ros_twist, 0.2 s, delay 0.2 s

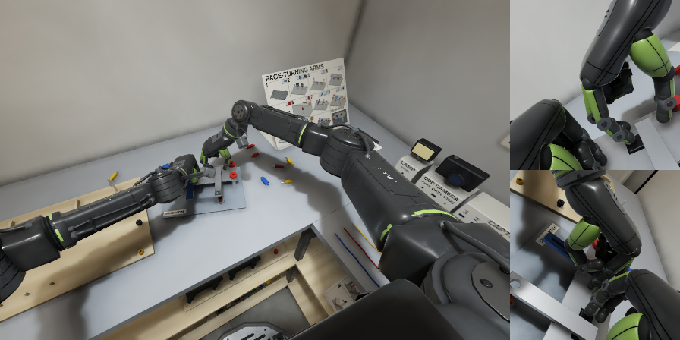R 609 -110 70, 0 0 -100, 28 96 0, 31, tips 15 24 125, 24 70 125, 6 70 125, -10 41 66, -21 39 60. L 610 -41 60, 28 -26 -92, -93 15 -33, 0, tips 21 -44 81, 17 -46 124, 6 -43 74, -10 -40 67, -22 -39 60. Base. Head -23 46. Camera 99 -33 573, 64 -27 -72, -39 -92 0

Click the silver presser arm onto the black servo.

right_twist: {linear: {x: 0.000, y: -0.001, z: -0.004}, angular: {x: 0.00, y: 0.00, z: 0.00}}
right_gripper: {position: 0.031}
right_thumb: {thumb_x: 0.000, thumb_y: 0.000, thumb_z: 0.000}
right_index: {index_x: 0.000, index_y: 0.000, index_z: 0.000}
right_middle: {middle_x: 0.000, middle_y: 0.000, middle_z: 0.000}
right_ring: {ring_x: 0.000, ring_y: 0.000, ring_z: 0.000}
right_little: {little_x: 0.000, little_y: 0.000, little_z: 0.000}
left_twist: {linear: {x: 0.002, y: 0.000, z: -0.004}, angular: {x: 0.00, y: 0.00, z: 0.00}}
left_gripper: {position: 0.000}
left_thumb: {thumb_x: 0.000, thumb_y: 0.000, thumb_z: 0.000}
left_index: {index_x: 0.000, index_y: 0.000, index_z: 0.000}
left_middle: {middle_x: 0.000, middle_y: 0.000, middle_z: 0.000}
left_ring: {ring_x: 0.000, ring_y: 0.000, ring_z: 0.000}
left_little: {little_x: 0.000, little_y: 0.000, little_z: 0.000}
cmd_vel: {linear: {x: 0.000, y: 0.000}, angular: {z: 0.00}}
head: {pan: 0.00, tilt: 0.00}
